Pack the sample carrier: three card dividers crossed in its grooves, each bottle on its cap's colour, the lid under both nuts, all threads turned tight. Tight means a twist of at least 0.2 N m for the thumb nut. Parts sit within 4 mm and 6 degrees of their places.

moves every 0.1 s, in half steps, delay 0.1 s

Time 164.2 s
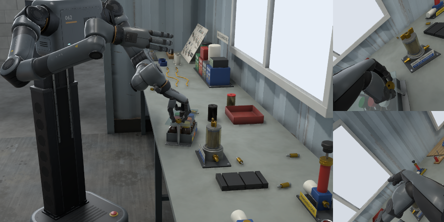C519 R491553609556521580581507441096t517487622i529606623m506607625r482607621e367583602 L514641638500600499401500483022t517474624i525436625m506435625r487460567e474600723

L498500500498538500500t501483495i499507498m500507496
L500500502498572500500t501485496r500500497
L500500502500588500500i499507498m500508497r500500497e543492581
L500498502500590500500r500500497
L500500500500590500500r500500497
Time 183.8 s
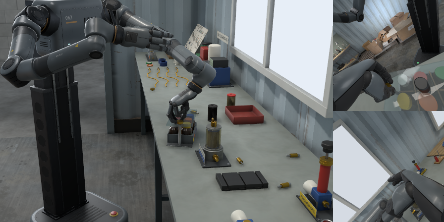C519 R491553609556521580581507442096t517487622i529606623m506607625r482607621e367583602 L513642637500600499596501527011t518467623i524444623m506435624r486457556e493570712

L496498496
R500500502
hold
L495498492t499491497m500505498
R500500498 L496496494t499497499m500502499
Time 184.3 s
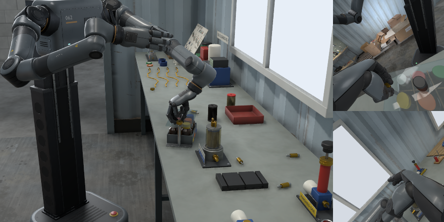C519 R491553609556521580581507441096t517487622i529606623m506607625r482607621e367583602 L513642637500600499597500525011t515467623i524447622m506434624r486457556e492570711

Lt500501500i500499500m500499500
L496496494t500501500i500498500
L496494494500494500500t499501500i500497500m500498500
L498494494500462500500t499501500i500496501m500497500
L500496494498426500500t498505499i501491501m500494500r500501502e542522599
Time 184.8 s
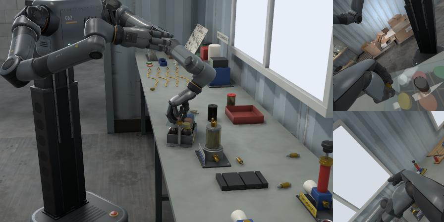C519 R491553609556521580581507441096t517487622i529606623m506607625r482607621e367583602 L513641637500600500596500526015t517471623i524445622m506433624r486457556e493570712

L500496496498408500500t499507500i501486502r500501505
L500498498498402500500t500508500i501485502r500501505
L500500500498402500500t501504500i501488501m500501500r500501505
L496500498498406500500t501501500i500496500r500501505e501524580
L496500498498410500500r500501505e487538559
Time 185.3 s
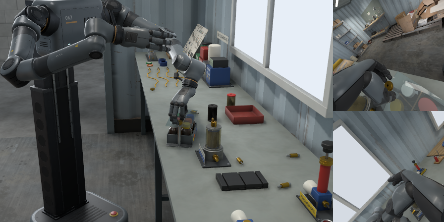C519 R491553609556521580581507441096t517487622i529606623m506607625r482607621e367583602 L513640636500600500546500589035t516479623i526428625m506427624r487458561e501575739

R500500500 L498500498498410500500i500502500r500501504
L502500498500408500500m500501500
L502500500500406498500
L502500500500396498500m500502500
L502502500500386498500m500503500
